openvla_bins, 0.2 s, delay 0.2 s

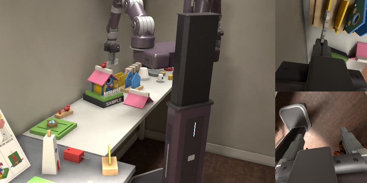R 491 -273 2100, -4 94 35, 86 -15 49, 94. L -174 -199 2117, -5 93 35, 87 21 -44, 5. Base. Camera 734, 4 -94 -34

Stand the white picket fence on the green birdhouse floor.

128 128 128 128 128 128 255 123 113 93 129 121 125 1 128 128 128
